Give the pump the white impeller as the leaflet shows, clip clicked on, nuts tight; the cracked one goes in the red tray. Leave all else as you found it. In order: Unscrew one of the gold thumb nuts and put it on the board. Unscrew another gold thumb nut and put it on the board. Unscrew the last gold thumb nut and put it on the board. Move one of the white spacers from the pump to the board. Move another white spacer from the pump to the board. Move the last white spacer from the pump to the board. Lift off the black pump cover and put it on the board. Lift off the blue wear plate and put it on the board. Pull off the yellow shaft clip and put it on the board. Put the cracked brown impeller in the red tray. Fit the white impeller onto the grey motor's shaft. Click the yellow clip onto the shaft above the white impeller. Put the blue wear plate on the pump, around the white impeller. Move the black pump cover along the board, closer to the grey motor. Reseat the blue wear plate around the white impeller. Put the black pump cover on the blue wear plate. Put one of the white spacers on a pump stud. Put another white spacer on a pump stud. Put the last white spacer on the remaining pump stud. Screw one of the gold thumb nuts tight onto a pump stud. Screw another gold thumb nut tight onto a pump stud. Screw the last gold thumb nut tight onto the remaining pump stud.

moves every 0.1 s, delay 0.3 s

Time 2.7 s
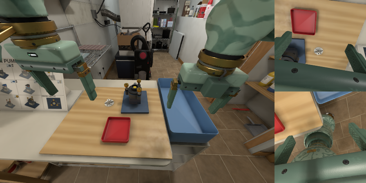C541 R541552298500600501599500483110e608505271 L457541299500600499401500516110e391514294

hold
R500496499 L500496499e498495497
R500488498e499489496 L500488498e498483492
R500480498501500500500e498481494 L499480497501500500500e497474488
R499477498e497477493 L499477498e498471488
R500480499e497479494 L500480500e499474490
R500488501e498486496 L501488502e500482494
R500496502499500500500 L501496502499500500500e500493498
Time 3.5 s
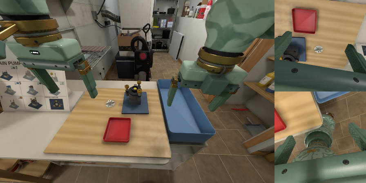C541 R541552300500600501599500483110e608505272 L458541301500600500401500516110e391511293

Le500498499
hold
hold
hold
R508499497500502500500 L505502505501496500500
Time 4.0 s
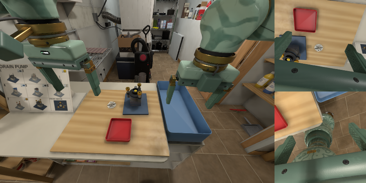C541 R541553303500600500599500483110e607505273 L458542304500600499401500516110e391511293

R517500495500504500500 L512507512501492500500
R529500492500507500500 L523512520501487500500
R539500490500509500500 L530517527501482500500
R547499488500512500500 L536520533501478500500
R550499486500513500500 L539522537501475499500
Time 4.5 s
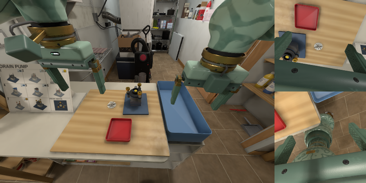C541 R546553301500600500598500479110e610506271 L462543307500600500400500508110e394511295

R546499487499512500500 L541524538501474499500
R539500489499510499500 L541524538501474499500
R529500492500507499500 L541524538501475499500
R521500494500505499500 L539523538501475499500
R515499496500504499500 L535520534501478500500
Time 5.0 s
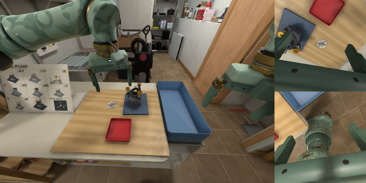C541 R572553295499600500591501458110e628512250 L483556328499600500408499462110e415516310

R509499497 L530517529501481500500
R504499498500501500500 L523513522501485499500e527513506
L517510516502489499500
L511506511502493499500
L507503506501496499500
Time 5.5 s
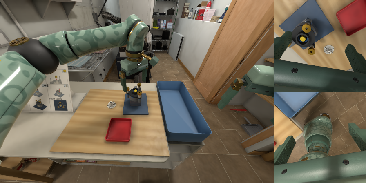C541 R579553293500600501588501453110e631514244 L501566344499600499428499430110e436522316

L503501503
hold
hold
L500499499
hold
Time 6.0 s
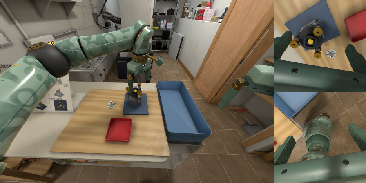C541 R579553293500600500588501452110e631514244 L504568348500600500434500425110e440524317

hold
L500499499
L500498499
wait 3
L500507500500492500460
L500516502500485501460
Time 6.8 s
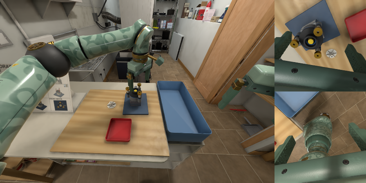C541 R579553293500600500588501453110e631514244 L504568348500600500434500425110e440524317

L499526503500480500460
L500531503500478500464
L500529502500484500500
L500524501500493500500
L499517500
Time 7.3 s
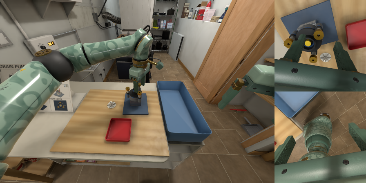C541 R579553293500600500588501453110e631514244 L504578349499600500456500410034e440531318

L499510499500499499480
L500505499
L500503498500500500500
hold
L500503498500498500500
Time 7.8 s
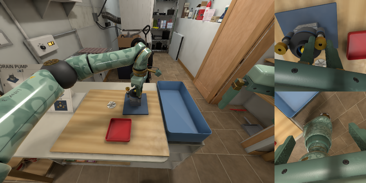C541 R579553293500600501588501453110e631514244 L504585350500600500463500407022e440536318

L499503498500486500500
L499503498500471500500e502510501
L500503498500458500500
L500503498500448500500
L500503498500444499500
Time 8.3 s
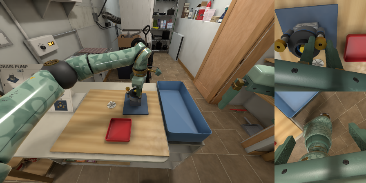C541 R579553293500600500588501453110e631514244 L504585350500600500476500403022e440536318

L500503498500443499500
L500503498500443499500
L499503499500443500500
L499503499500444500500e501504500
L499503499500444499500
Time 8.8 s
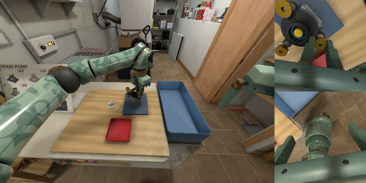C541 R579553293500600500588501453110e631514244 L504585349500600500565500424022e441541318

L499503499501443499500e499503500
L499503499500443500500e499500500
L499503499500443500500
L499503499500443500500e500503500
L499503499500443499500e499499500
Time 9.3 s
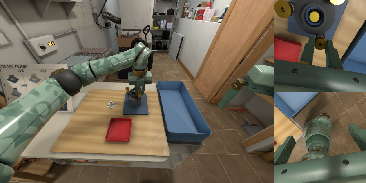C541 R579553293500600501588501453110e631514244 L505585350500600500598500517022e441543318

L499503499500443499500
L498503499500443500500e500502500
L498503499500443500500e498500500
L498503498500444499500
L498503498500445499500e499504500
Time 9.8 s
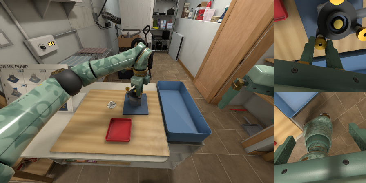C541 R579553293500600500588501453110e631514244 L505585350500600500525500597022e441543318

L498503498500452500500
L498503498500462500500
L498503498500478500500
hold
hold
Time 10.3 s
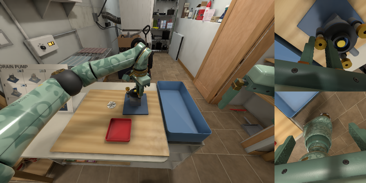C541 R579553293500600501588501453110e631514244 L505585350500600500445500583022e441544318

hold
L499499499500500500500
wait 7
L500499499500500500510
L500499499500500500509
hold
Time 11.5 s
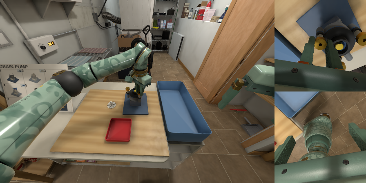C541 R579553293500600500588501453110e631514244 L505585350500600500435500576022e441545318

hold
L499500500500503500500
L499501499499516501500
L499502499499532501500
L500502499500547500500
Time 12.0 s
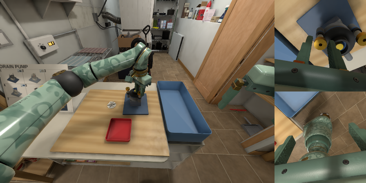C541 R579553293500600500588501453110e631514244 L505585350500600500436500577031e441545318

L500501499500556500500
L499499500500560501500
L499499500500561501500
L500499500499561500500
L500499499499561500500
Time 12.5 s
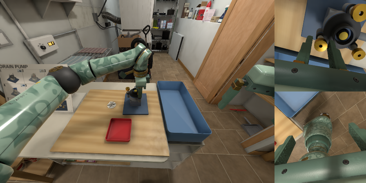C541 R579553293500600500588501453110e631514244 L505586349500600500505500600031e441541318

L500499499500561501500
L500499500500561501500
L500499500500561500500e500494500
L500499500499561500500
L499500499499561500500
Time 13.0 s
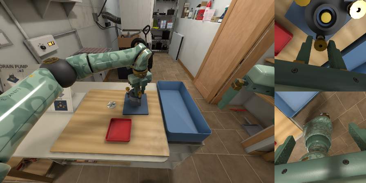C541 R579553293500600500588501453110e631514244 L505586349499600500592501539031e440535318

L500499499500561500500
L500499500500561500500
L500499500500561501500
L499500500500560501500
L499500499500560500500
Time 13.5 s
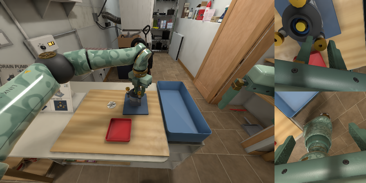C541 R579553293500600500588501453110e631514244 L505586349500600500575500433031e440530318

L500499499499561500500
L500499500499561501500
L500499500500561501500
L500499499500561500500
L500499499499561500500e501498500
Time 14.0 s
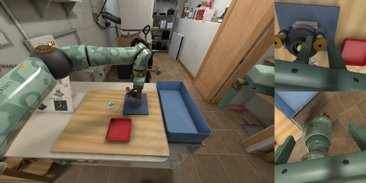C541 R579553293500600500588501453110e631514244 L505586350499600500462499407031e441525317

L499499500500559501500
L500500500500550501500
L500499500500539500487
L500499499500522500500
hold
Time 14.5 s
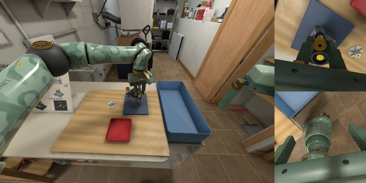C541 R579553293500600500588501453110e631514244 L504586349499600500401500488031e441523317

hold
L499500499500496500495
L499500499500482500500
L499500499500467500500
L499500499500453500500
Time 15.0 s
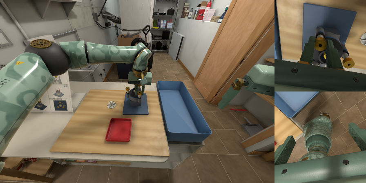C541 R579553293500600500588501453110e631514244 L505586349500600500400500506022e441522317

L499500499500443499500
L500500499500439499500
L500500499501439499500
L500500499501439499500
L500500499501439499500e498510502
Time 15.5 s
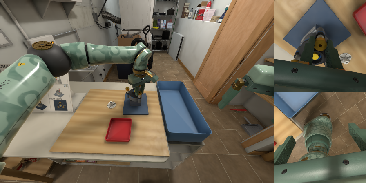C541 R579553293500600500588501453110e631514244 L505586349499600500431499428022e441524317

L500500499501439499500
L500500500501439499500
L500500500501439499500
L500500500501439499500
L500500500501439499500
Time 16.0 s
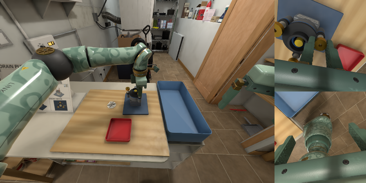C541 R579553293500600500588501453110e631514244 L505586349499600499524500403022e441527317

L500500500501439499500
L500500500501439499500
L500500500501439499500
L500500500501439499500e500512501
L499500500501439499500
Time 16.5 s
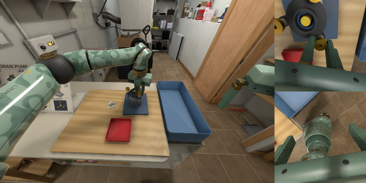C541 R579553293500600500588501453110e631514244 L505586349500600500600500491022e440532318

L499500500500439499500
L499500500500438499500
L499500500501438499500
L499500500501439499500
L499500499501439499500
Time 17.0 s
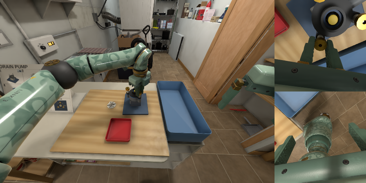C541 R579553293500600501588501453110e631514244 L505586349499600500551501586022e440537318

L499500499500441499500e502514500
L499500499500450500500
L499500499500461500500
L499500499500478500500
hold
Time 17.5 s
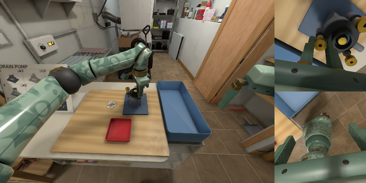C541 R579553293500600500588501453110e631514244 L505586350500600500457500590022e441542318

hold
L499499499500500500500
hold
hold
hold
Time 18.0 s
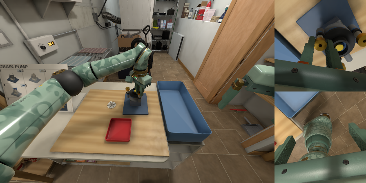C541 R579553293500600500588501453110e631514244 L505586350499600500434500575022e441544318

hold
L499499499500501500510
L499499499500501500509
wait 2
L501500500500508500500
L501500499500522500500
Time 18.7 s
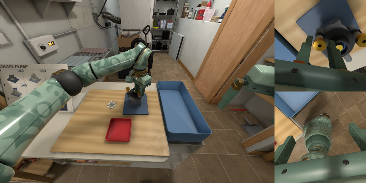C541 R579553293500600501588501453110e631514244 L504585350499600500434500575031e442544318

L500500499500538500500
L499499499500551500500
L499499500500558500500
L500499500499560501500
L500499500499561501500
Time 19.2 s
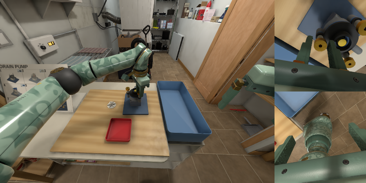C541 R579553293500600500588501453110e631514244 L505586350500600500468500595031e441542318

L500499499500561500500
L499499499500561500500
L499499499500561501500
L500500500500561501500
L501499500499561500500e500493499
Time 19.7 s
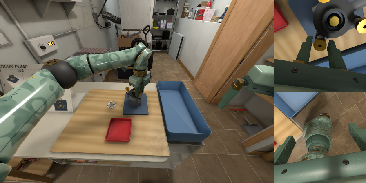C541 R579553293500600500588501453110e631514244 L505586349500600500571500570031e440536318

L500499500499560500500
L499499499500560500500
L500500499500561501500
L500499500500561501500
L500499500500561500500
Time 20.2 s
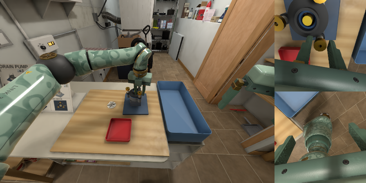C541 R579553293500600500588501453110e631514244 L505586350500600500594500467031e440531318

L499499500500561500500
L499499499499561501500
L500499499499561501500
L500499500500561500500e500498500
L500500500500561500500
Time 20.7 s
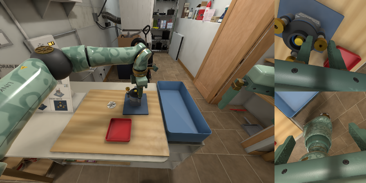C541 R579553293500600500588501453110e631514244 L505586349499600500499500400031e441526317

L499500499499561501500
L500499499500561501500
L501499500500556501500
L500499500500547501500
L500499500500534500487
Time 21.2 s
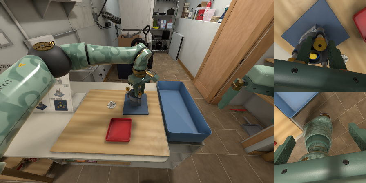C541 R579553293500600500588501453110e631514244 L505586350500600500409500458031e441523317

L499499499499517500500
hold
hold
L499500499500492500500
L500500499500478500495
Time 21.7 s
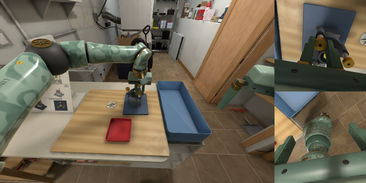C541 R579553293500600500588501453110e631514244 L505586350500600500400500508022e441522316

L500500499500463500500
L500500499501449500500
L500500499501442499500
L500500499501440499500
L500500499501439499500
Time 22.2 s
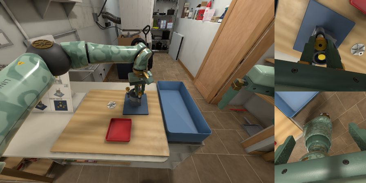C541 R579553293500600500588501453110e631514244 L505586350499600500405499468022e442523317

L500500499501439499500e498509502
L500500500501439499500
L500500500501439499500
L500500500501439499500
L501500500501439499500
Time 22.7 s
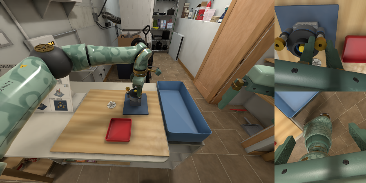C541 R579553293500600500588501453110e631514244 L504585349499600499498499400022e441526317

L500500500501439499500
L500500500502439499500
L500500500501439499500
L500500500501439499500
L500500500501439499500e501512502
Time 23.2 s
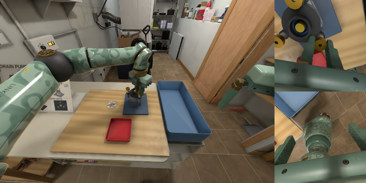C541 R579553293500600501588501453110e631514244 L505585349499600499583500445022e441529318

L500500500501439499500
L500500500500439499500
L500500500500439499500
L499500500501439499500
L499500500501439499500
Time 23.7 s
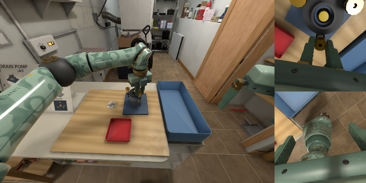C541 R579553293500600500588501453110e631514244 L505585349499600500586501551022e440534318

L499500500501439499500
L499500500500439499500
L499500499500443499500e502514500
L499500499500452500500
L499500499500466500500
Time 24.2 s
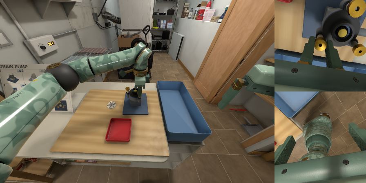C541 R579553293500600500588501453110e631514244 L505585350500600500491500600022e440539318

L499500499500483500500
hold
hold
L499500499500501500510
L499500499500501500509
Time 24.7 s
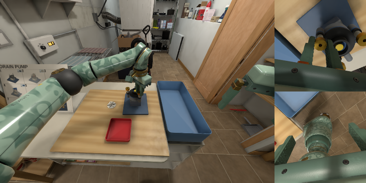C541 R579553293500600500588501453110e631514244 L505585350499600500434500575022e441543318

L500499499500503500500
L501499499500514500500
L501499499500530500500
L500499500500545500500
L499499500500555500500
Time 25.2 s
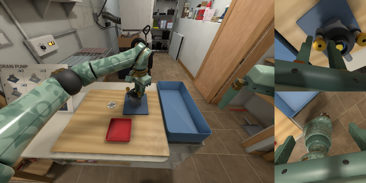C541 R579553293500600500588501453110e631514244 L505585350499600499437500577031e441543318

L499500499500560500500
L500499499500561501500
L500499500500561501500
L500499500499560501500
L499499500499560500500
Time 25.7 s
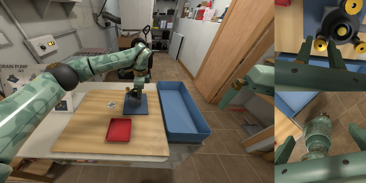C541 R579553293500600500588501453110e631514244 L505585350500600500534500594031e440537318

L500499499500561500500e499494500
L500499499500561500500
L500500499500561501500
L500499500500561501500
L499499500500561500500
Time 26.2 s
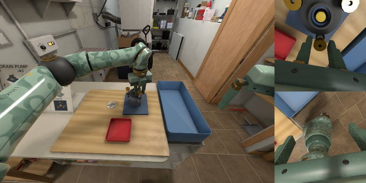C541 R579553293500600500588501452110e631514244 L505585349500600500599500511031e440532318

L499499500499561500500
L499500500499561501500
L500499500500561501500
L500499499500561500500
L500499499500561500500
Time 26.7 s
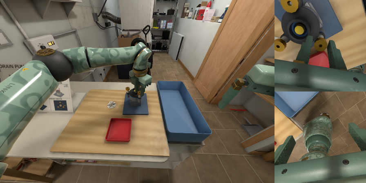C541 R579553293500600500588501453110e631514244 L505585349499600499562500421031e440528318

L500499500500561501500
L500499500499561501500
L500499500499560501500
L500500499500561500500
L500500499500560500500e500499500
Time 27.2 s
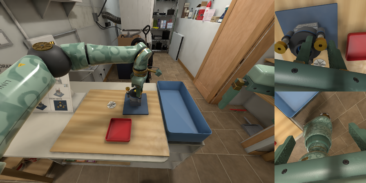C541 R579553293500600500588501453110e631514244 L505585350499600500455500410031e441524317

L500499500499552501500
L500499500499542501487
L500500499500525500500
hold
L499499499500501500500
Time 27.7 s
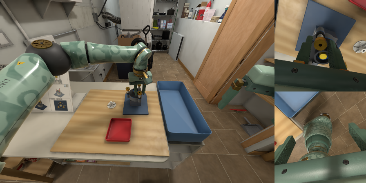C541 R579553293500600501588501453110e631514244 L505586350500600499400500499026e442522317

L500499499500498500500
L500499499500486500495
L500499499500471500500
L500499499500455500500
L500499499500445500500
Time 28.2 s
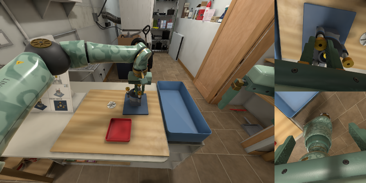C541 R579553293500600500588501453110e631514244 L505585350500600500400500499022e441522317

L500499499501440499500
L500499499501439499500
L500499499501439499500
L500499500501439499500
L501499500501439499500e498511502
